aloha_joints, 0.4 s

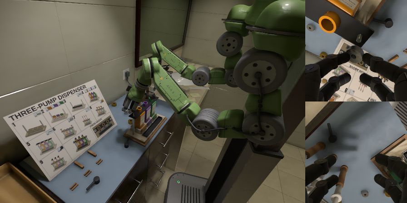R joints 15 -27 89 54 112 158 -29, 449 -296 184, 0 0 -100, -58 81 0, 60, tips 18 -38 146, 18 38 146, -18 38 146, -18 -38 147. L joints -21 -24 72 78 39 -126 -13, 514 56 211, 42 -7 -90, -21 96 -17, 17, tips 18 16 147, 18 -17 146, -18 -16 146, -18 14 146. Torso joints 764. Base. Camera 287 656 650, 15 -84 -52, -97 -22 8
[-0.364, -0.422, 1.262, 1.353, 0.682, -2.192, -0.225, 0.14, 0.018, 0.016, 0.147, 0.018, -0.017, 0.146, -0.018, -0.016, 0.146, -0.018, 0.014, 0.146, 0.261, -0.466, 1.553, 0.943, 1.950, 2.749, -0.503, 0.47, 0.018, -0.038, 0.146, 0.018, 0.038, 0.146, -0.018, 0.038, 0.146, -0.018, -0.038, 0.147, 0.764, 0.000, 0.000, 0.000]

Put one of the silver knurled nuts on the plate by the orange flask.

[-0.385, -0.469, 1.286, 1.388, 0.678, -2.214, -0.201, 0.12, 0.018, 0.015, 0.146, 0.018, -0.016, 0.146, -0.018, -0.016, 0.146, -0.018, 0.014, 0.146, 0.261, -0.468, 1.554, 0.944, 1.949, 2.750, -0.503, 0.48, 0.018, -0.038, 0.146, 0.018, 0.038, 0.146, -0.018, 0.038, 0.146, -0.018, -0.038, 0.147, 0.764, 0.000, 0.000, 0.000]
